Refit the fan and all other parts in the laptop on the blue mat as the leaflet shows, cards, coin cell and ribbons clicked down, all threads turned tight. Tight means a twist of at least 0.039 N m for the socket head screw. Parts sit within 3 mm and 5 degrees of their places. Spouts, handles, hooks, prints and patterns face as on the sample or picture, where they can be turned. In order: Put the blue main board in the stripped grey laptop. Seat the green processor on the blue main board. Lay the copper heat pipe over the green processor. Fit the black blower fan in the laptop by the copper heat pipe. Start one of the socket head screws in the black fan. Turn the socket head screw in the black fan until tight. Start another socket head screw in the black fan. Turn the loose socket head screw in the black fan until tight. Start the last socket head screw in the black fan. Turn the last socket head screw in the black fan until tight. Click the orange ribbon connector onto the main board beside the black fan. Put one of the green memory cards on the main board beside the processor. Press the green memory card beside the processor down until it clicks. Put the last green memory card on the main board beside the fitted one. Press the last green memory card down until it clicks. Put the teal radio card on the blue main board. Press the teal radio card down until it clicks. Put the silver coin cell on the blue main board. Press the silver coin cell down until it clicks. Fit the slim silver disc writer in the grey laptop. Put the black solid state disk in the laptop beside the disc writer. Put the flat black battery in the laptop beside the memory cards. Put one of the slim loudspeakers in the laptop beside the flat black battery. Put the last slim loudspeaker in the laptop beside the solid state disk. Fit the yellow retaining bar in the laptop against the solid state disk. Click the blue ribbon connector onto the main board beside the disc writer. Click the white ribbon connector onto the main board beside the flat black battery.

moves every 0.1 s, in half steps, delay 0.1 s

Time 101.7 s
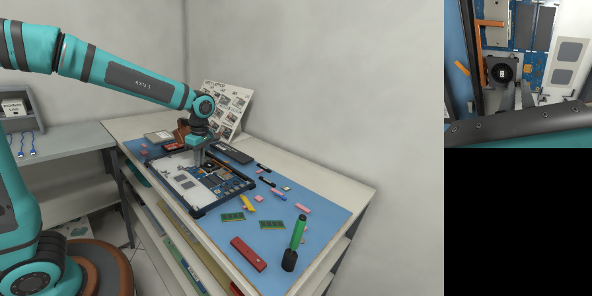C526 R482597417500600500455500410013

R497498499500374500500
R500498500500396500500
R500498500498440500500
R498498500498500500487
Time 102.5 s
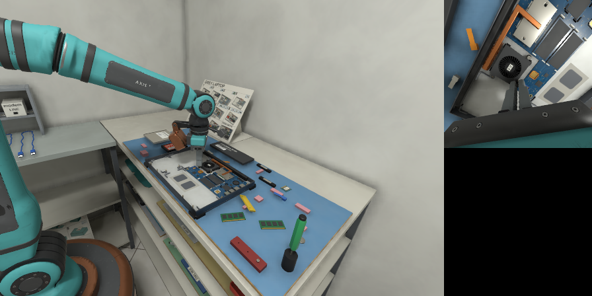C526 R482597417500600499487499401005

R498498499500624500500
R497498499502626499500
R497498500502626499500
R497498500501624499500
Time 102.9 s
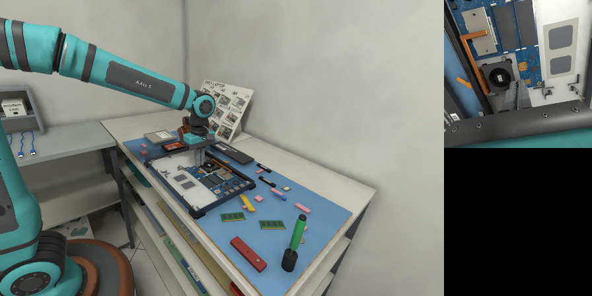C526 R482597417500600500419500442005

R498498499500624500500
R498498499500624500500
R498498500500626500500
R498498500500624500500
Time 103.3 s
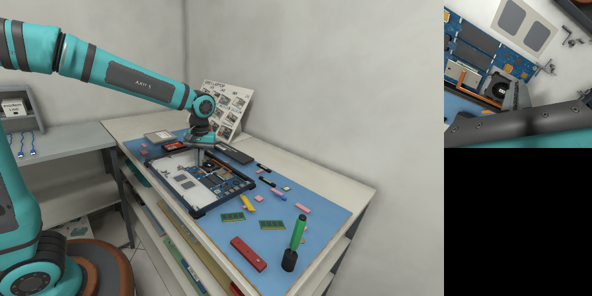C526 R482597417499600500404499529005

R498498501500624500500
R498498501499624498500
R500498500499626498500
R500498500501626498500
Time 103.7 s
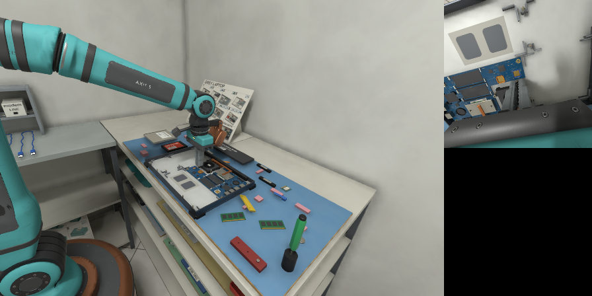C526 R482597417499600500446500584005

R500498500501624498500
R500498500501624498500
R500498500498624500500
R500498500500624500500
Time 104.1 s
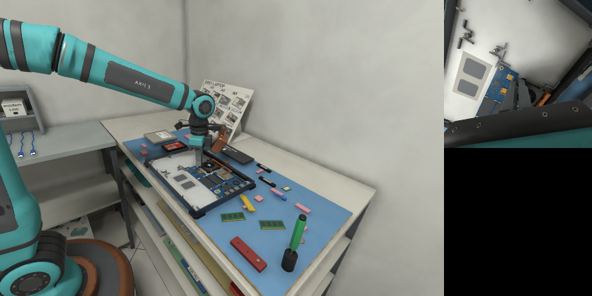C526 R482597417500600500524500597005

R499498498500624500500
R499498498500624500500
R499498499500626500500
R498498499500626500500
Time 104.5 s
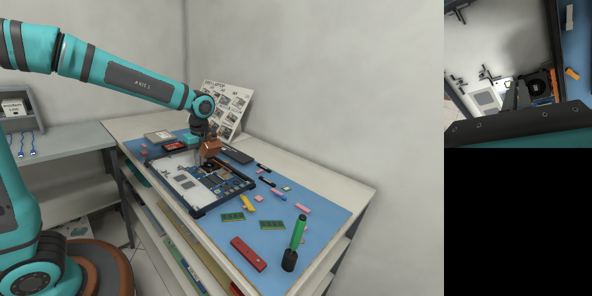C526 R482597417500600501587500549005

R499498497498624499500
R498498498500624502500
R498498498500624502500
R498498498500622500500
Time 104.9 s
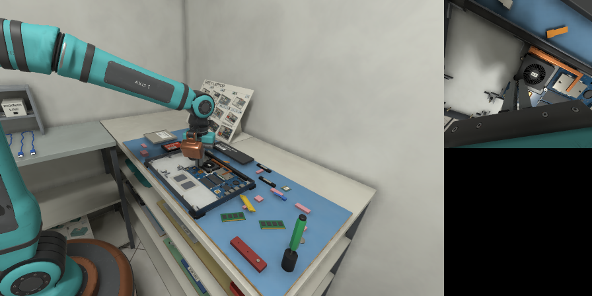C526 R482597417500600500596500471005

R499498498500588500500
R499498498500544500500
hold
hold
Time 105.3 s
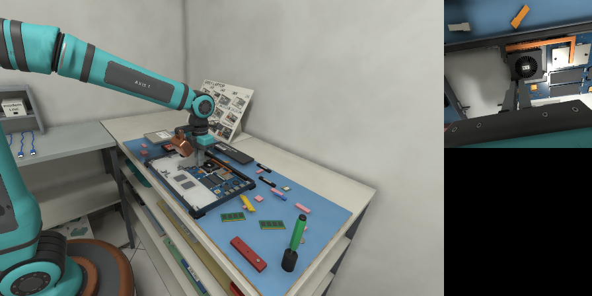C526 R482597417501600500570500429005

hold
R499498499500456500510
R499498499500410500508
R499498498500380500500
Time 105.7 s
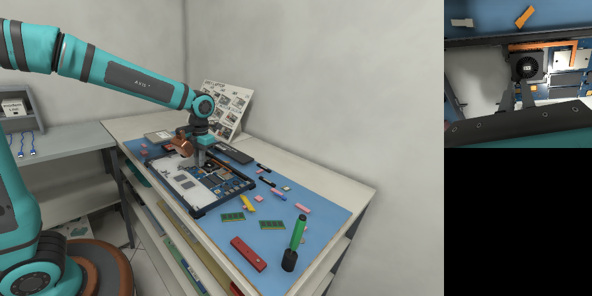C526 R482597417500600500581500441015

R497498499500376500500
R497498499500374500500
R498498498500374500500
R498498500500374500500
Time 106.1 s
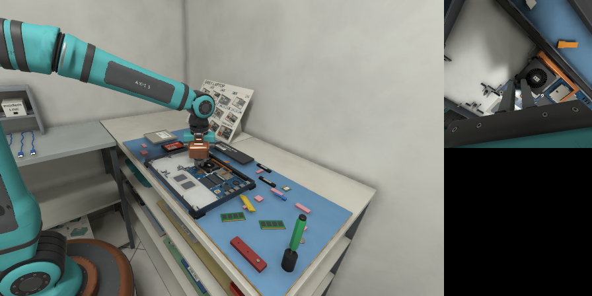C526 R482598417500600500596500528013

R498498499501376498500
R498498499501376498500
R498498499500376500500
R499498498500374500500
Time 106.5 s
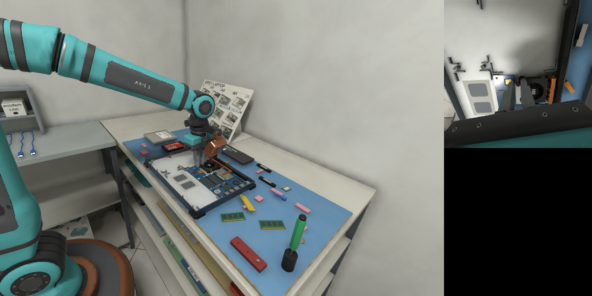C526 R482598417500600500555500584013

R499498498500374500500
R498496499502376499500
R498496500500376500500
R498498500500376500500
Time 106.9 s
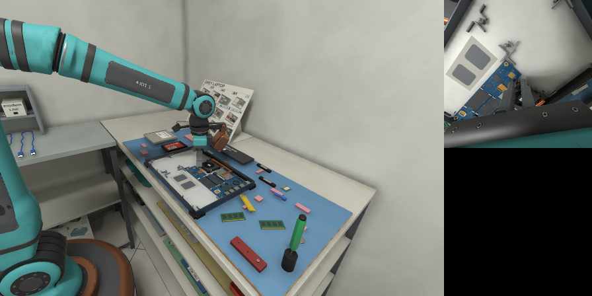C526 R482597417499600500477500597013

R498498499500374500500
R499498497502374501500
R499498499503374500500
R499498498502376499500
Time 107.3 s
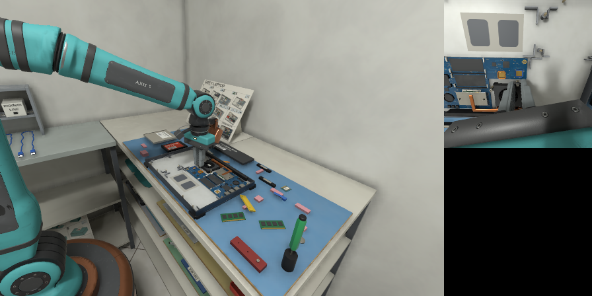C526 R482597417499600500413500550013

R499498498500376500500
R500498498500376500500
R500498500500374500500
R498498500500374500500
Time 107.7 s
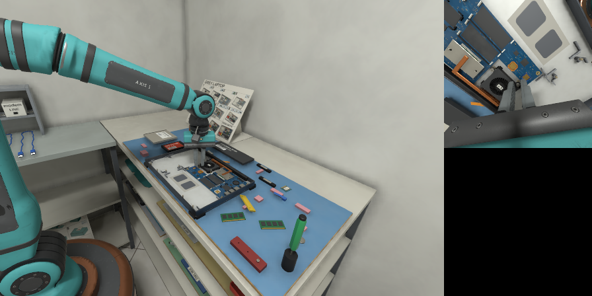C526 R482598417500600500404500471013

R498498499500374500500
R498498499500376500500
R500498500500376500500
R500496500500376500500
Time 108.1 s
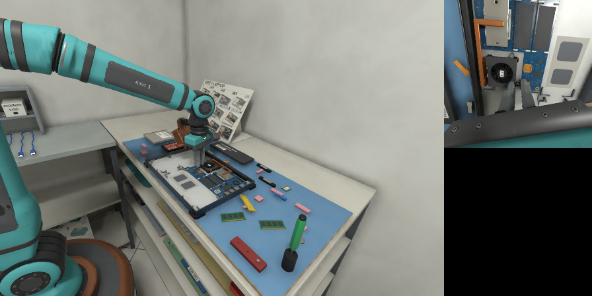C526 R482598417500600500456500410013

R500498500500374500500
R498498498500396500500
R498498498500440500500
R498498500500502500487
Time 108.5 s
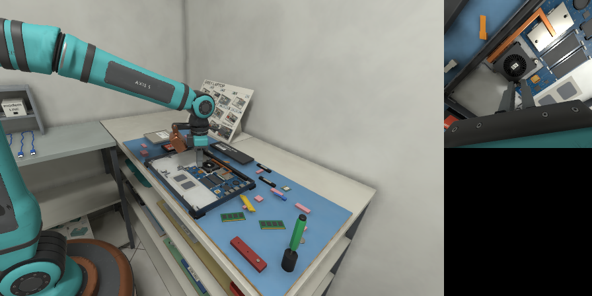C526 R482598417500600500527500404013

R498498499500562500500
R498498499500602500500
R498498498500622500500
R498498498500624500500
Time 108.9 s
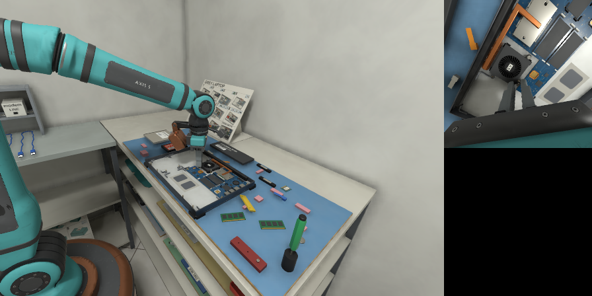C526 R482598417500600500487500401013

R498498499500624500500
R499498498500624500500
R499498498500626500500
R499498499500626500500
